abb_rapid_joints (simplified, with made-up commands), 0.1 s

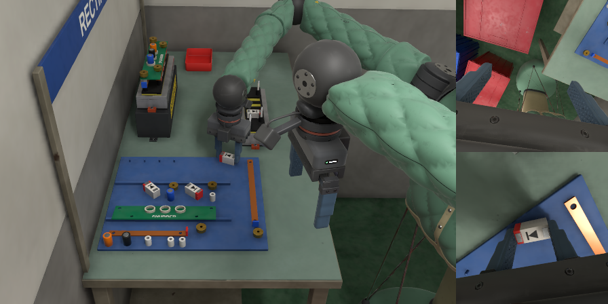R joints 109 67 -111 126 -87 83 2, 614 -332 31, 0 0 -100, -82 57 0, 45. L joints 135 50 -104 114 -56 97 -117, 606 208 368, 0 0 -100, 0 -100 0, 110. Torso joints 506. Base. Camera 853 729 876, -17 -77 -61, -98 21 2
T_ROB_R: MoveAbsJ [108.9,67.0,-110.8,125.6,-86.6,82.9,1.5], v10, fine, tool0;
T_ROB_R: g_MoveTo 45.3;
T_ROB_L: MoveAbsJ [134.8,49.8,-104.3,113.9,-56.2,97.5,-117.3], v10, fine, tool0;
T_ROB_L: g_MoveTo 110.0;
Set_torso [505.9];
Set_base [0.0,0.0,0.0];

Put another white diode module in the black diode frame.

T_ROB_R: MoveAbsJ [108.9,67.0,-110.7,125.5,-86.4,82.9,1.4], v10, fine, tool0;
T_ROB_R: g_MoveTo 34.9;
